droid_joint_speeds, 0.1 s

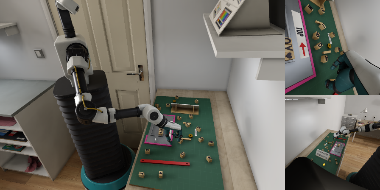R joints -9 56 91 38 -44 -5, 420 -575 67, 4 -34 -94, 99 13 -1, 18, tips 15 24 125, 15 70 126, 6 43 74, -10 41 66, -21 39 60. Torso joints 459. Base. Camera 118 -1195 789, 20 83 -52, 96 -28 -9

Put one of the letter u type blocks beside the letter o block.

[0.52, 0.10, -0.77, 1.48, -0.06, -1.98, 0.82, 0.000, 0.000, 0.000, 0.000, 0.000, 0.000, 0.000, 0.000, 0.000, 0.000, 0.000, 0.000, 0.000, 0.000, 0.000, 0.000, 0.000, 0.000, 0.00]
